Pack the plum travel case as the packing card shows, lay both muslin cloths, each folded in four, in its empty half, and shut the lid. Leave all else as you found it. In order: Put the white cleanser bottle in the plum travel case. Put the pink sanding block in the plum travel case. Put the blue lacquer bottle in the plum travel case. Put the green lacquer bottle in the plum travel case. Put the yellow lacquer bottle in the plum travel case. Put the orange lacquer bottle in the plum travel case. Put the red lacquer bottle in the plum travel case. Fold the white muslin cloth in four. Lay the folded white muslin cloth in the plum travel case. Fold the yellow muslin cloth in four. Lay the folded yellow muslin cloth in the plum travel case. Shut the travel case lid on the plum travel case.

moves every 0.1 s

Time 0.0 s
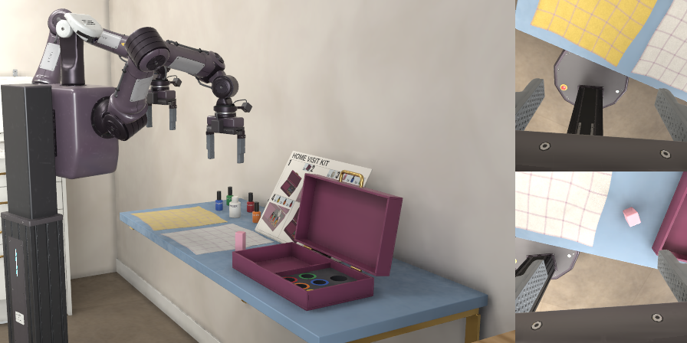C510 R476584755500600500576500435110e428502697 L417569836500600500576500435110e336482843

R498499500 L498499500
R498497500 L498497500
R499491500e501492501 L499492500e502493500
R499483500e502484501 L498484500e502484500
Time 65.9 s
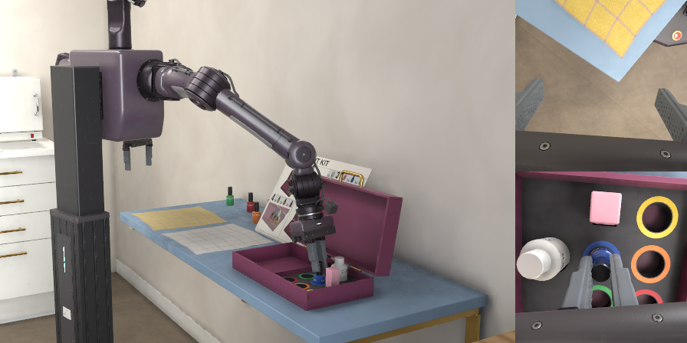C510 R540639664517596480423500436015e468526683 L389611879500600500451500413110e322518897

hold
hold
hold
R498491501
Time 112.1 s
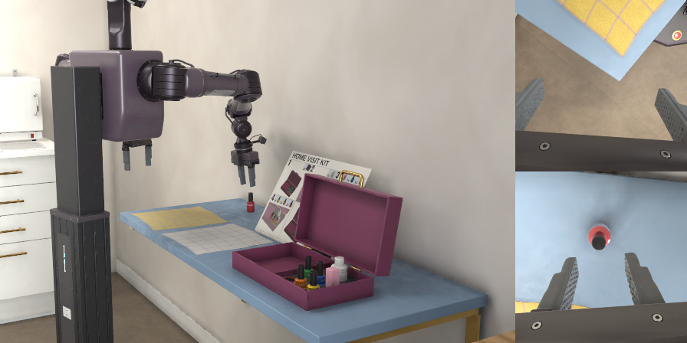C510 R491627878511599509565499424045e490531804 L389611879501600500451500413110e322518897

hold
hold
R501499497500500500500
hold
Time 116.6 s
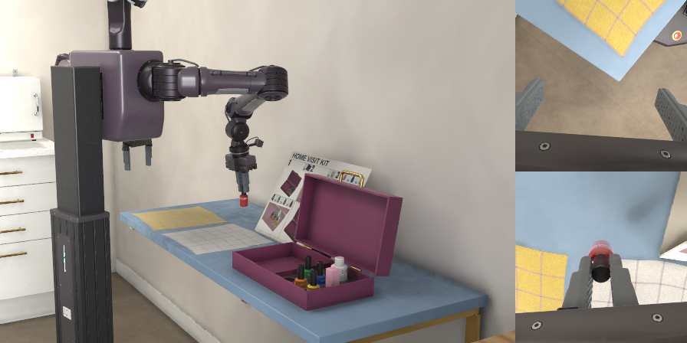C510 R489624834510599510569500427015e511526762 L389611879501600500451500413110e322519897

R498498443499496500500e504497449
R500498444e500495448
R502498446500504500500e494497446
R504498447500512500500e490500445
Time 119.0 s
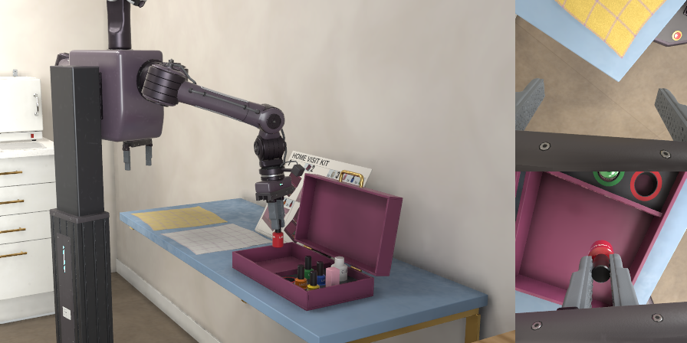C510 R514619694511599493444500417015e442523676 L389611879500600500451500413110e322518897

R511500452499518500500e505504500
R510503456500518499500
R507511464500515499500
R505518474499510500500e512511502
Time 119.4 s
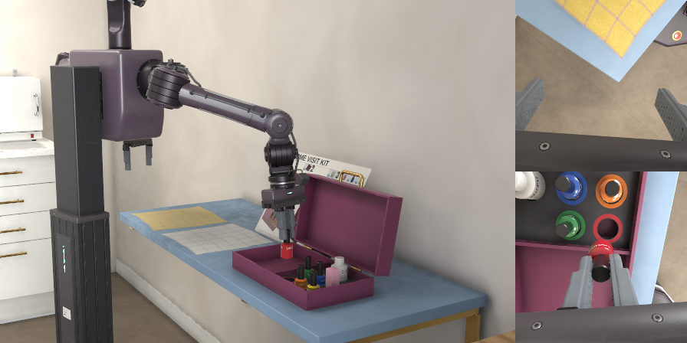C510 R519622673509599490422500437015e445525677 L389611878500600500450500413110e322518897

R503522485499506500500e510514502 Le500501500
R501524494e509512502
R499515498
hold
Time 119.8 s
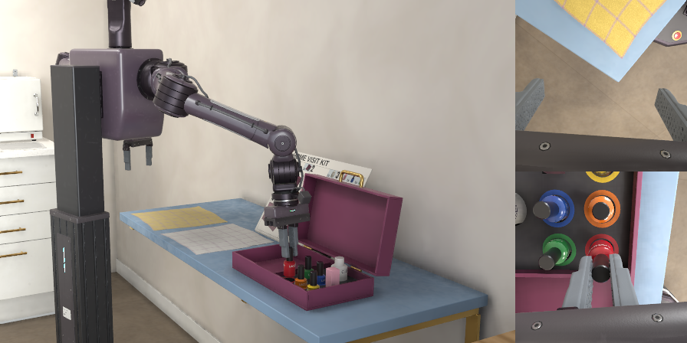C510 R521631668508599489419500442015e449530677 L390611878500600500450500413110e322518897

R498499500
hold
hold
hold
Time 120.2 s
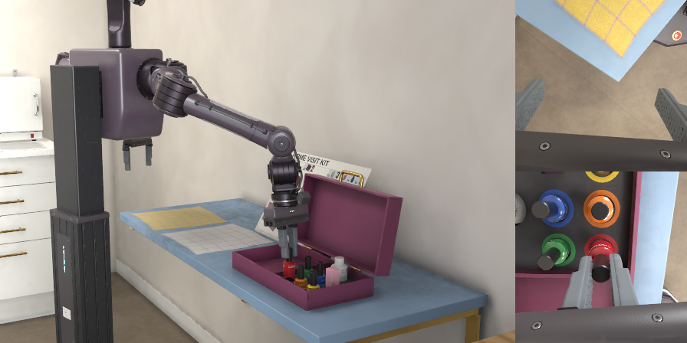C510 R521631668508599489419500442015e449530677 L389611879500600500451500413110e322518897

R499499501
R498499502
hold
R498498501
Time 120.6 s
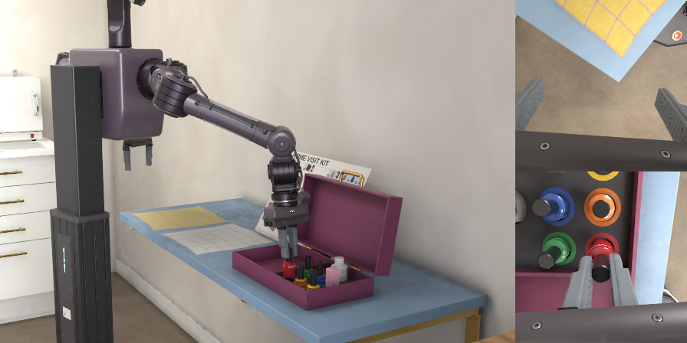C510 R521631669508599489419500442015e448530677 L389611879500600500451500413110e322518897

hold
hold
R499502499
R499505499
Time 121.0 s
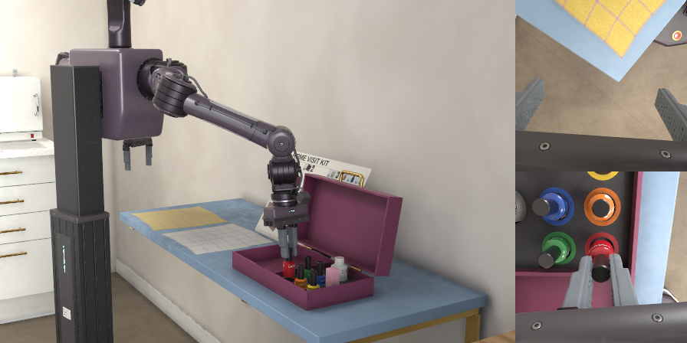C510 R520631669508599489419500442015e449530677 L389611879500600500451500413110e322518897

R499508500
R498511500
R499513500
R499514500
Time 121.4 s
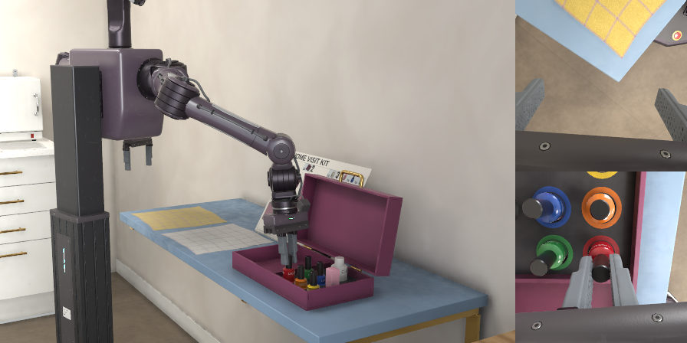C510 R520637668508599489419500442015e450532678 L389611879500600500450500413110e322518897

R499509500
R498502500
hold
hold
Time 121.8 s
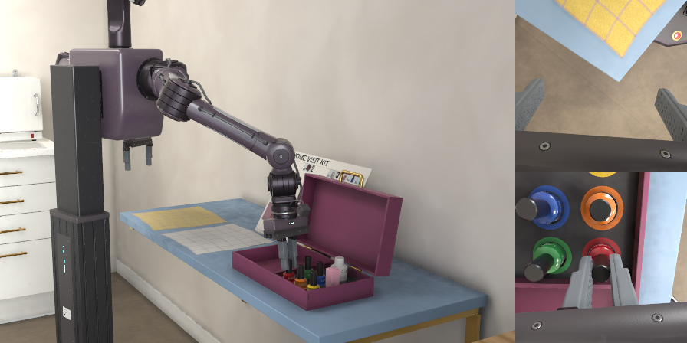C510 R520639669508599488419500442015e451532678 L389611879500600500451500413110e322518897

R498500500500500500516
hold
hold
hold
hold
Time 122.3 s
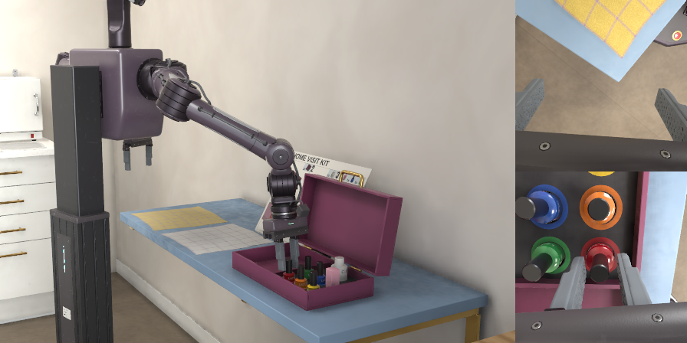C510 R520639669508599488419500442031e451532678 L389611879500600500451500413110e322518897

hold
R499491501 L504503505500501500460
R498478504 L513510513500503500460
R495472514501495500508 L522517521500506500460
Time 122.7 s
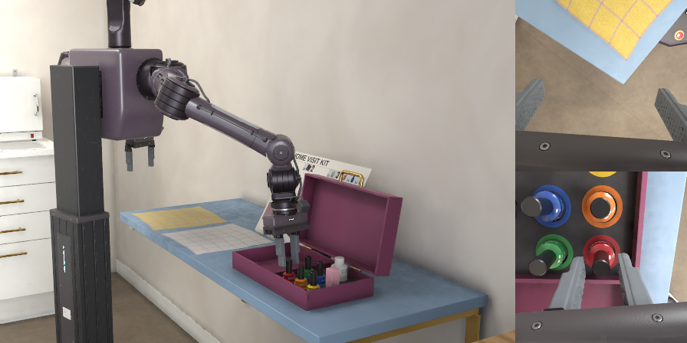C510 R520637669508599488419500442031e449531678 L391612880500600500449500414110e326517899

R491473530501485501500 L529521528500508500460e533503513
R487481543500478501500 L533523531500508500460e536507512
R485492549500476501500 L534525531500508499464
R485499551501476501500 L535524532501508499500e536512508
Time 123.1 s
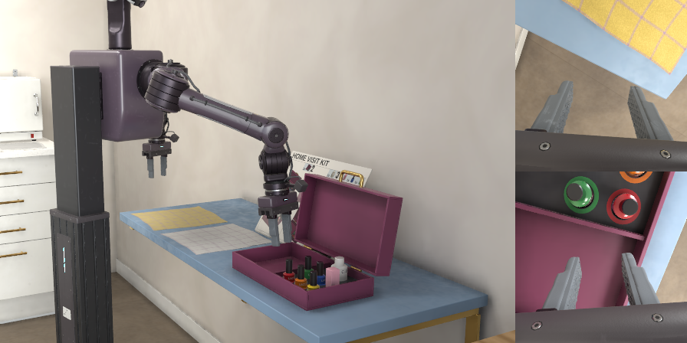C510 R516627684510599491435499424039e444527677 L405622892500600500440499420054e342519904

R485501551501476501500 L534523531501508500500e538513506
R484502551501475501500 L529524526500507500500
R484502551501475501500e508500500 L522523520500506499500
R484501551501476501500e513502502 L513517513
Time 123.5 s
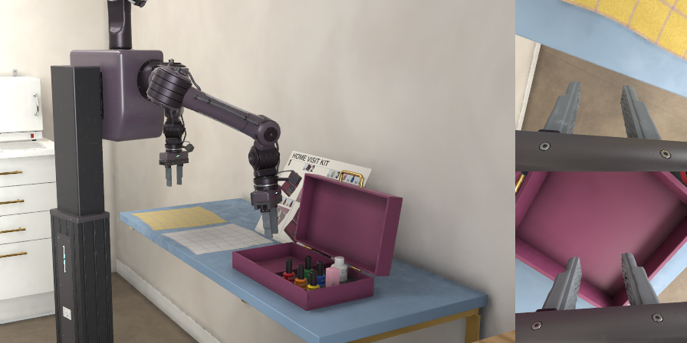C510 R510628706510599496468499405039e445526677 L419633905499600500431499427039e357525906

R484500552501476501500e519502502 L505507505
R484500551501476501500e525501505
R484501551500475501500e532502507
R485501551500475501500e538502510
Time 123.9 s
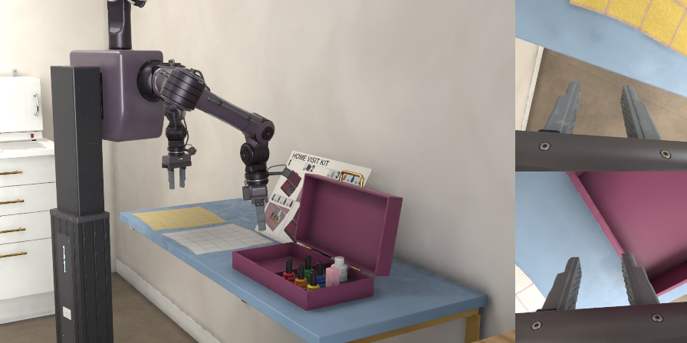C510 R503628732509600501510500400039e455526679 L422636907500600500430500429039e359525906

R485501551500476501500e543502513
R484501551500476501500e546504518
R484501551500476501500
R484501550500476501500
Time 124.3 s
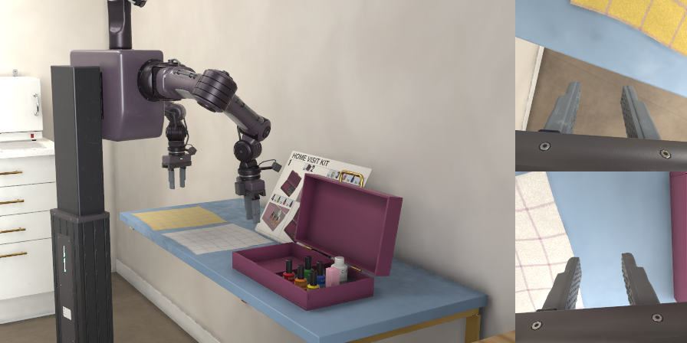C510 R496629754507600503546500411039e476527687 L422636907500600500430500429039e359525906

R484501551500476501500
R484501550500476501500 L498499500500501500500
R484501550500476501500
R484500551499475500500
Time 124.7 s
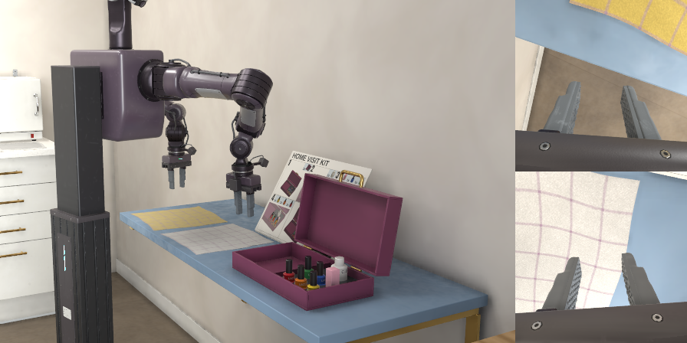C510 R490630777504600505575500434039e498527708 L421636907500600500429500429039e359525906

R484500551499475500500e536499569
R484501550499476501500e527498569 L499500500
R484500551500476501500e519498566
R484501550500475500500
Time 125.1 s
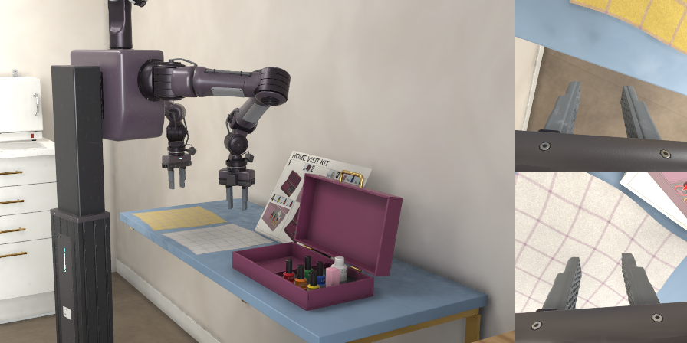C510 R483631799502600504594500466039e510527737 L421636908500600500429500429039e359525906

R484501550500475500500
R484501550499476500500
R485500550499476500500
R485500549499476500500e490500556
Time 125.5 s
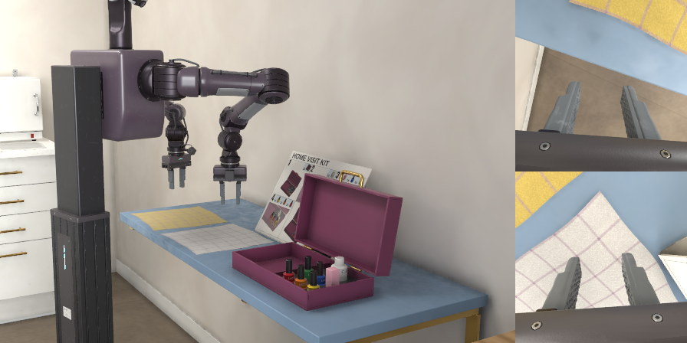C510 R477632822500600503600500503039e511528764 L421636908500600500429500429039e359525906

R485501549499476500500e486498554
R485501550500475500500e481499553
R485500549500475500500e478499549
R485501548500475499500e474499547
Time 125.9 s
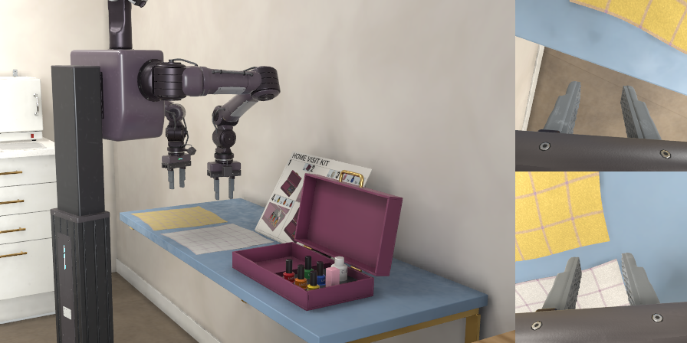C510 R470632844499600501592500540039e503527787 L421636908500600500429500429039e359525906

R486501549500474499500
R488504543500477499500
R490507534500483499500
R493507521500490500500
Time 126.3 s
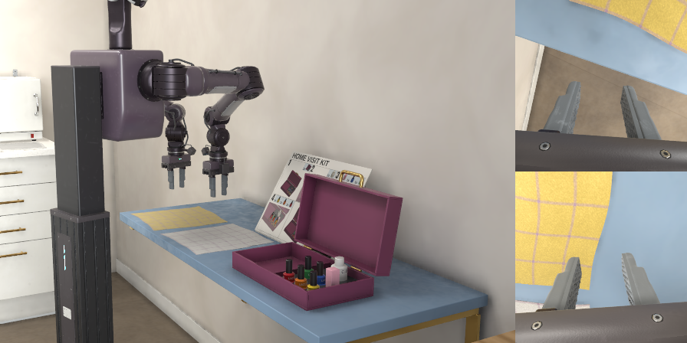C510 R464634864500600500573500568039e490528804 L421636908500600500429500429039e359525906

hold
R500500499
hold
hold
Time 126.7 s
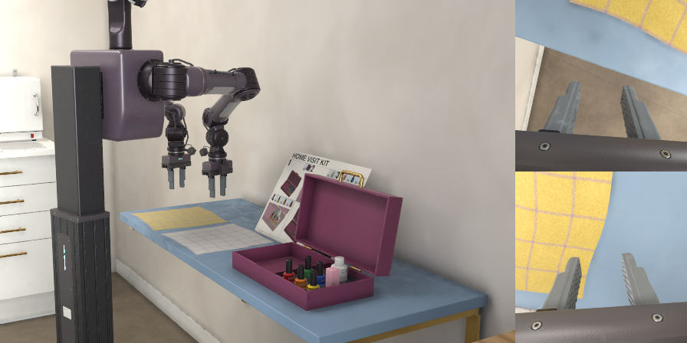C510 R464635866500600500571500571039e488529806 L421636907500600500429500429039e359525906

R500500499
hold
L499499499
hold
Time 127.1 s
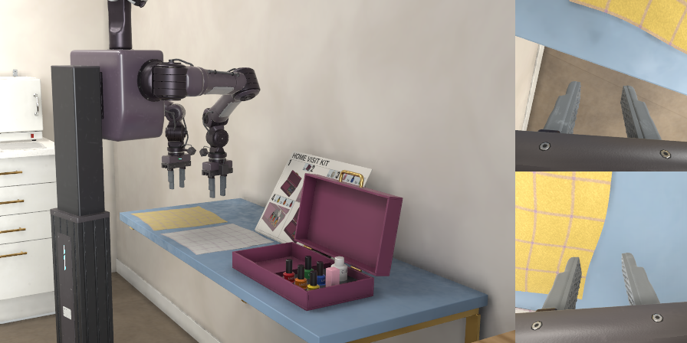C510 R464635866500600500571500571039e488529806 L421636908500600500429500429039e359525906

L499499498
hold
hold
hold
L500499499 B496495497
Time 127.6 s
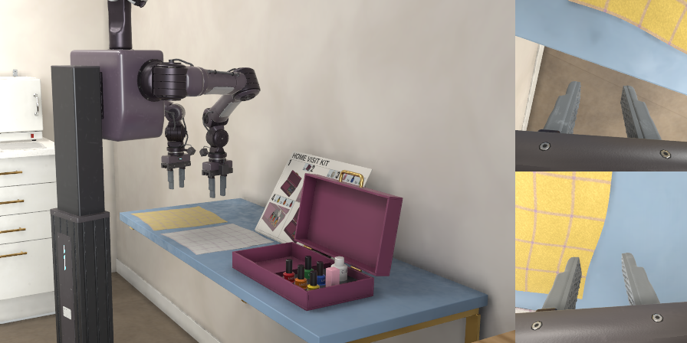C510 R464635866500600500571500570039e488529806 L421636908500600500429500429039e359525906

B490487492
B482479487
B475471482
B469463477
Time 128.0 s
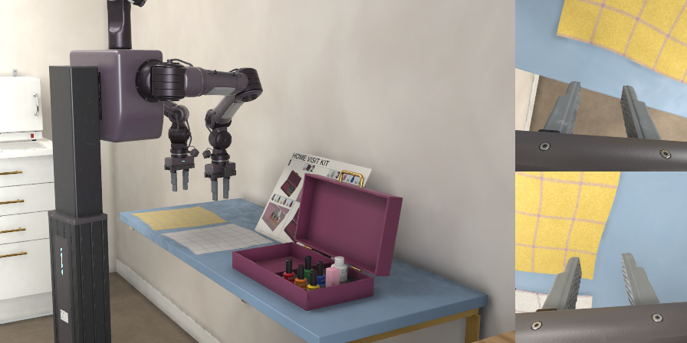C510 R468636853500600500573500568039e490529790 L427636896500600499427500432039e364525896

B465458474
B461454472
B459452470
B458451469
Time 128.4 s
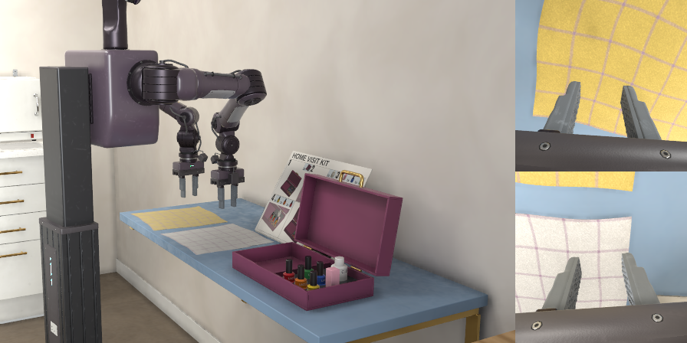C510 R476635819500600500579500561039e493529756 L438636865500600500421500438039e376525871

B459452470
B461454471
B464458473
B468463476
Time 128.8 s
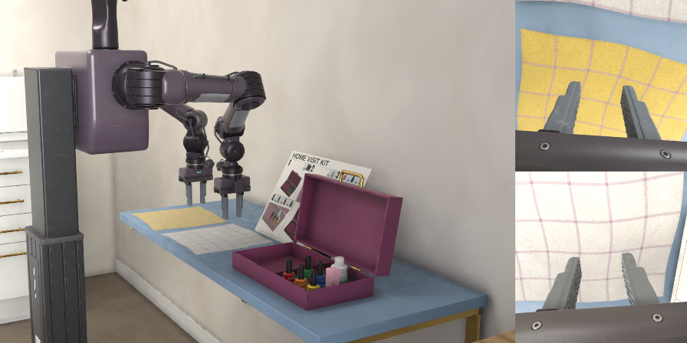C510 R480635787500600500584500555039e491529720 L447636836500600500417500445039e386525845

B474469481
B481477486
B488485491
B495494496
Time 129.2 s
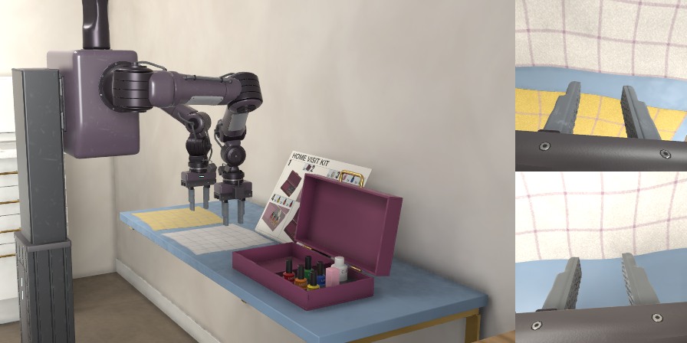C510 R482635764500600501587500550039e490529701 L451635815500600500414500450039e390525830

hold
hold
hold
hold
